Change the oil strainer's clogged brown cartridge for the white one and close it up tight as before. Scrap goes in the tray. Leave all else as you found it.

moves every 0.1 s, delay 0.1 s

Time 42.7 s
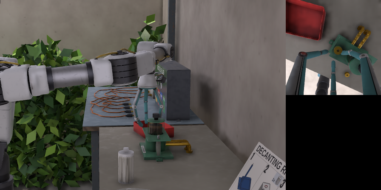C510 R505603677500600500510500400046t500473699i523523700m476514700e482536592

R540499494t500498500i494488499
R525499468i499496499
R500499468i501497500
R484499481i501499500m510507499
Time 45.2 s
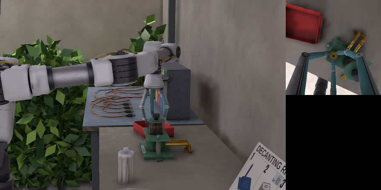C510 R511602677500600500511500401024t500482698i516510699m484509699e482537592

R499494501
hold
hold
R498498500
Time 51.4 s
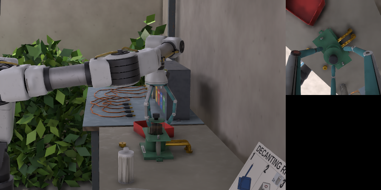C510 R513596658500600500546500411084t500451699i542524700m458524699e483534575

hold
Rt500503500i497499500m502499500
Rt500505500i496498500m504498500
Rt500505500i496498500
Rt500505500i496497500m504498500
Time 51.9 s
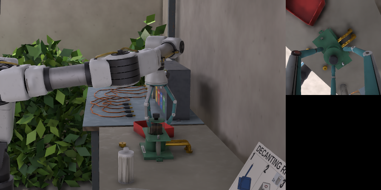C510 R513596658500600500546500411079t500454699i540523700m460523699e483534575

Rt500505500i496497500m504497500
Rt500505500i496497500m504497500
Rt500505500i495498500m504498500
Rt500505500i495498500m504498500
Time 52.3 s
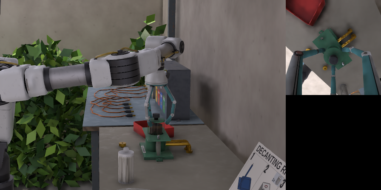C510 R513596658500600500546500411067t500461699i535520700m465520699e483534575

Rt500505500i495498500m504498500
Rt500502500i496498499
Rt500508498i488493497m511494498
Rt500515496i481488494m520489495
Rt500517496i478487494m522487494
hold
hold
Rm522488495
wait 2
R499487500
R499474500
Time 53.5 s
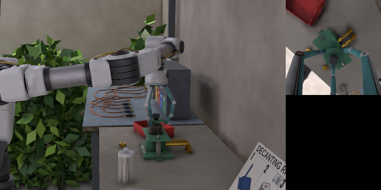C510 R513596658500600500546499411059t500466699i531518699m468518699e483534575

R499457500
R498447498500500500500
R498446486
R499453472
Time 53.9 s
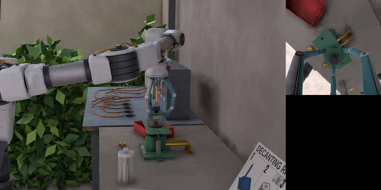C510 R513587658500600500546500411059t500466699i531518699m468519699e482530576

R500467452
R500479438e493487444
R500490429e490489435
R500495425e486492431
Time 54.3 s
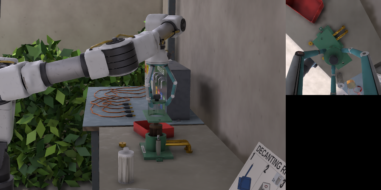C510 R513576647500600500546500411059t500466699i531518699m468519699e481525566

R499501424e483501431
R499508425
R500520429
R500532435
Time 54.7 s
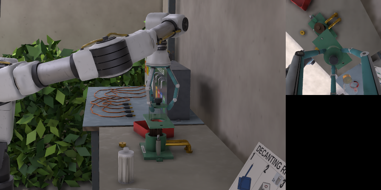C510 R514576623501600500546500411059t500466699i531518699m468519699e476523545

R499545446
R499555457
R499563469
R499565479e492529478
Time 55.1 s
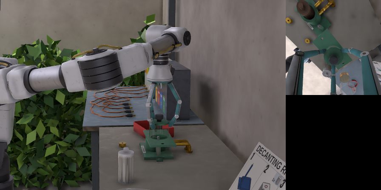C510 R514588605500600500546500411059t500466699i531518699m468519699e471531529

R498559488
R498549494
R498537498
R498526500
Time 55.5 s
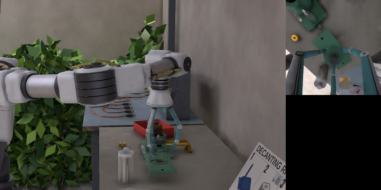C510 R514607599500600500546500411059t500466699i531518699m468519699e469539523

R499515501500500500500
R498507501
hold
hold
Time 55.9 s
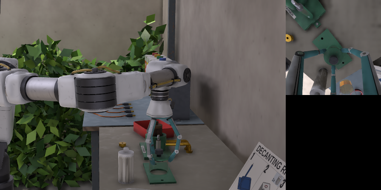C510 R514614599500600500546500411059t500466699i531518699m468519699e469542523

R499500501t500512498i484491497m516490496
Rt500504499i495497499m506497499
Rt500499500i501500500m499500500
Rt500499500i501501500m499501500
Rt500498500i501501500m499501500
Rt500498500i502501500m498501500
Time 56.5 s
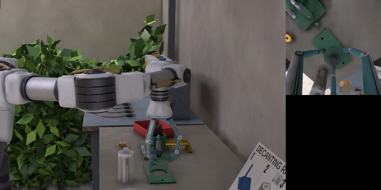C510 R514614599500600500546500411063t500464699i533519699m466520699e469542523

Rt500494500i505503500m495503500
Rt500493500i506503500m495503500
hold
Rt500497501
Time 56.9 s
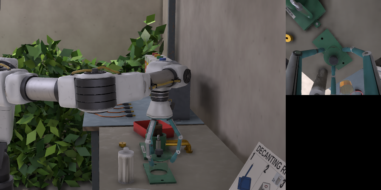C510 R514614599500600500546500411075t500457699i538522699m461523699e469542523

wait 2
R499488501t500503500i498499500m502498500
R499477501i497498500m503498500
R498461504502502498500t500508499i489494499m511494499
R497450509504505496500t500501500i499500500m501500500
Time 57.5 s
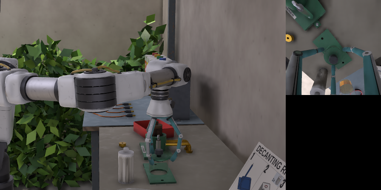C510 R514612599500600500546500411074t500457700i537521699m462522699e469541523

R496447522507508493500t500499500i501501500m499500500
R496450536509510491500t500498501e500481504
R494461550510511491500
R494472560510512490500
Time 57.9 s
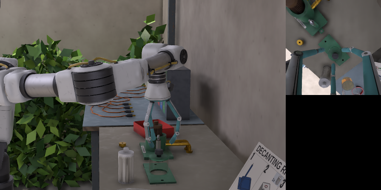C510 R514598604506600505540502409069t500459700i535520699m465520699e468536523

R494483566511512490500
R494490569511512490500t500500499
R494495570511512490500
R493498570511512490500e515496535
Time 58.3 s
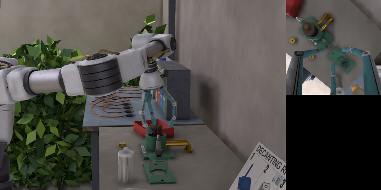C510 R513591623518597514529509405069t500459700i535520699m465520699e472532530

R493500570511512490500e514495536
R493501568511511490500
R493505559510510491500
R494511548509508492500
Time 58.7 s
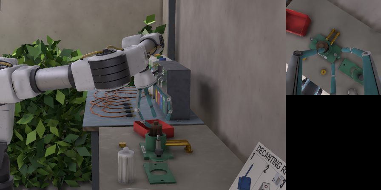C510 R513590645530593522518517403069t500459699i535520699m465520699e477531542

R496520531506506494500
R497527517
R498527507502502498500
R498523503
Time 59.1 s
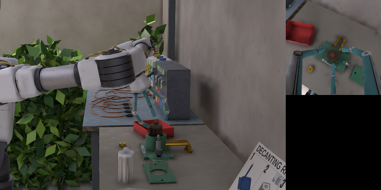C510 R513595657538589526512523403069t500459699i535520699m465520699e480532550

R499514501
R499507500
hold
hold
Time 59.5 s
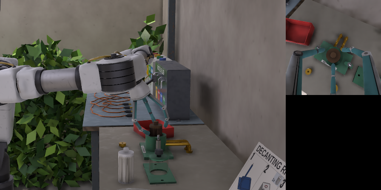C510 R513601658539588526512524404069t500459699i535520699m465520699e480535550

hold
Rt500502500i498499500m502499500
Rt500505500i496498500m504498500
hold
Rt500504500i496497500m504498500
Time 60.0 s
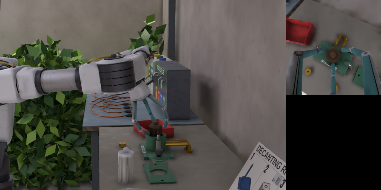C510 R513601658539588526512524404065t500461699i533520699m466519699e480535550

Rt500504500i496497500m504498500
Rt500504500m504498500
Rt500504500i496498500m504498500
Rt500504500i496498500m504498500
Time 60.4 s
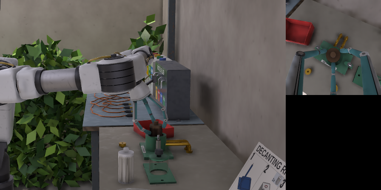C510 R513601658539588526512524404054t500467699i529516699m471517699e480535550

Rt500499500i496498500m499500500
Rt500503499m504497499
Rt500508498i491494497m511494497
Rt500513497i486491496m518491496
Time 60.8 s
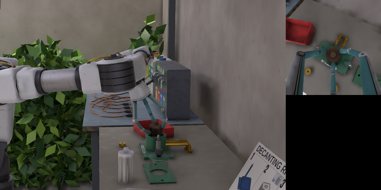C510 R513601658539588526512524404051t500468699i526516700m472516699e480535550

Rm516491496
Ri486491496
Ri486490496
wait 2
R499488501
R499475501
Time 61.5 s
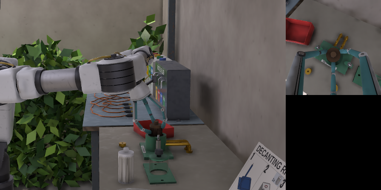C510 R512601658539588526512524404048t500470699i525515699m473515699e480535550

R499457502
R499445503
R499442513499498500500
R499446525499496501500
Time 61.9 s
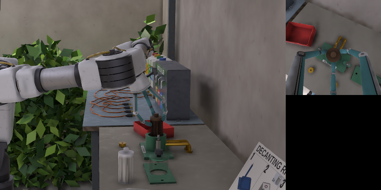C510 R513592658539588526512524404047t500470699i526515699m474515699e480531550

R499459544498494501500e503479541
R499472559498492502500t500511498i486489495m512495497e504484553
R498484569498492502500
R498492575498492502500
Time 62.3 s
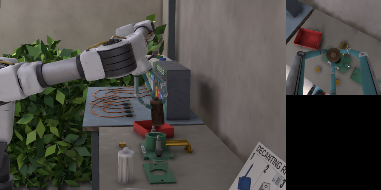C510 R513578668536589527516522404046t500470699i526515699m475514699e480524561

R498496576499492501500
R498498577499492501500
R498500577499492501500
R498504576499492501500
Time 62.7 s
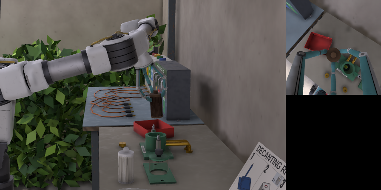C510 R513576688532591528523521405046t500470699i526515699m476514699e481523583

R498512573499492501500i486488495
R498521568499492501500
R498529552499493501500
R498533536500494500500
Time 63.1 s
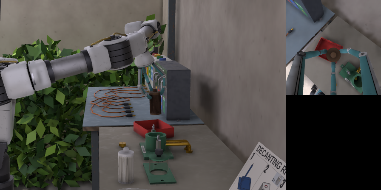C510 R512578710528592528531520407046t500470699i526515699m476514699e476526606

R499526519500496500500
R499515508
hold
hold
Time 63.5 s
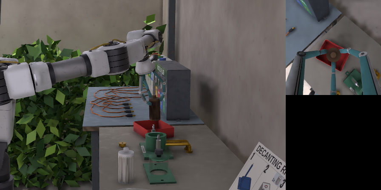C510 R512588722525592529536519409046t500470699i526514699m476514699e474531614

hold
hold
hold
R499510500
R499522499500500499500
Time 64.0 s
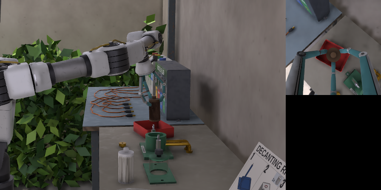C510 R512588722525592530536519409046t500470699i526514699m476514699e474531614

R499532499m510494498
R499536499
R498532500
R498525501
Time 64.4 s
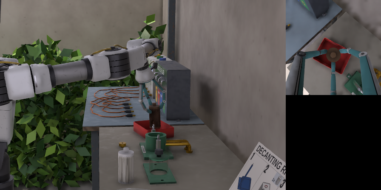C510 R512598722526592530536519409046t500470699i526514699m476514699e475535613

R498516500
R499508500
hold
hold
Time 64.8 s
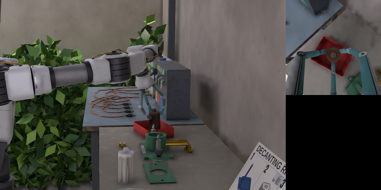C510 R512603722526592530537519409046t500470699i526514699m476514699e476538613

Rm509495498
hold
Rt500509498i489491497m507497498
Rt500503499i496497499m502499499
Rt500499500i501500500m499500500
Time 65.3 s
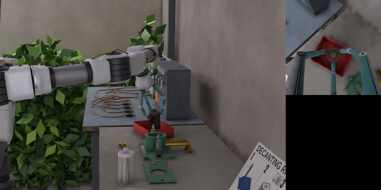C510 R512603722526592530537519409047t500470699i527514699m476514699e476539613

Rt500499500i501500500m499500500
Rt500498500i501501500m498501500
Rt500498500i501501500
Rt500494500i505503500m494504500
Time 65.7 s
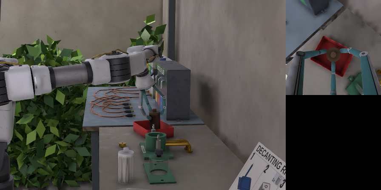C510 R512603722526592530537519409051t500467699i529516699m474515699e476539613

Ri505503500m493504500
Ri504503500
Rt500498501m497502501
hold
hold
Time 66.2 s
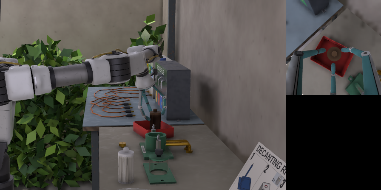C510 R512603722526592530537519409066t500461699i534519699m466519699e476539613

R499488501t500499500i501501501m499501500
R498475500
R497460494500502500500t500499500i501501500
R495451485500505500500
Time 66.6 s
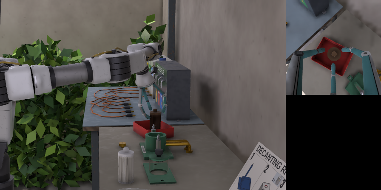C510 R512600722525592530536519409068t500460700i535520700m465520700e476537613

R492453467500508500500
R490461450500510500500
R487474436500511500500
R485484428500512500500
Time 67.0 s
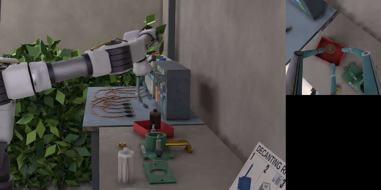C510 R511587714528592528531519407069t500460700i535521699m465520700e477529606

R484492425500512500500
R484496424500512500500
R484499424499512500500
R484499425499512500500
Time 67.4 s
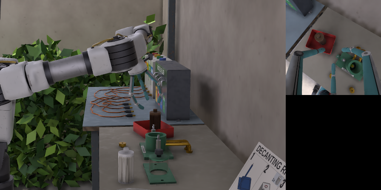C510 R506584689532591525517520404069t500460700i535521699m465521700e481525585

R484500425499512500500
R484499426499512501500
R484499425499512501500
R484499425499512501500
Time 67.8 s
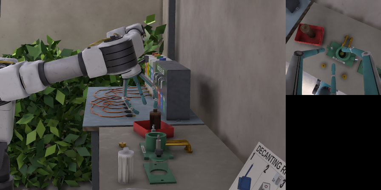C510 R502584666535591521505520402069t500460700i535521699m465521700e481523565

R484499426500512500500e484499435
R484499426500512500500e480500435
R484499426499512500500e477502434
R484500425499512500500e473504436
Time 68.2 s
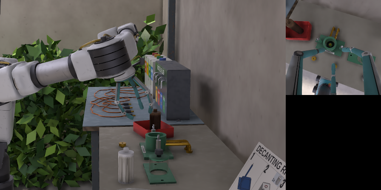C510 R498583643538591517493521402069t500460700i535521699m465521700e476523545

R484499425499512500500e469507435
R484499426499513500500e465508434
R484499426499512500500e460510435
R485499426500512501500
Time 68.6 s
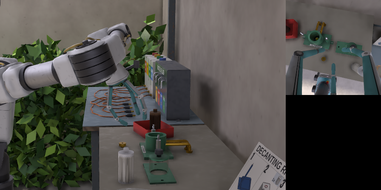C510 R493584619540591512481521404069t500460700i535521699m465521700e467524525

R484499426500512500500
R484500426500512500500
R485503432499512500500
R487507440499510500500
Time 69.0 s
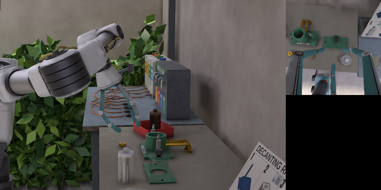C510 R489584599541591508470521407069t500460700i535521699m465521700e453528506

R490514458499508501500
R494519475
R496516489499503500500
R499510497
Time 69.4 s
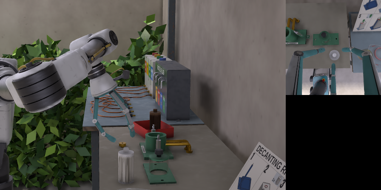C510 R486588582541591504461521410069t500460700i535521699m465521700e441534495

hold
hold
hold
hold
R499509501500499501500e493502496
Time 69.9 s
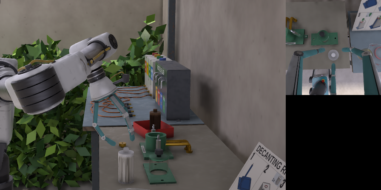C510 R486590582541591503461521410069t500460700i535521699m465521700e440535494

R500520502
R500530502
R499535502
R499532501
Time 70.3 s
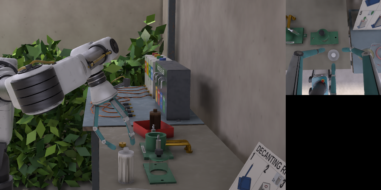C510 R486595582540591503461520410069t500460700i535521699m465521700e440536494

R499525501
R498516501
hold
hold
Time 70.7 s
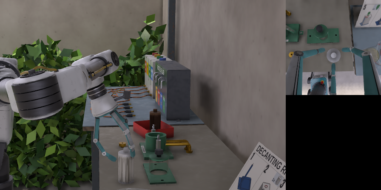C510 R486604582540592503461520410069t500460700i535521699m465521700e439539493

R499500501
hold
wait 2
Rt500503500i498498500m503498500
Rt500505500i496497500m504497500
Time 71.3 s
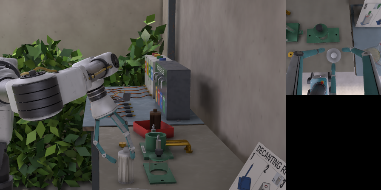C510 R486604582540591503461520410069t500460700i535521699m465520700e439540493

Rt500505500m504497500
Rt500505500i496498500m505497500
Rt500505500i496498500m505497500
Rt500505500i496498500m505497500
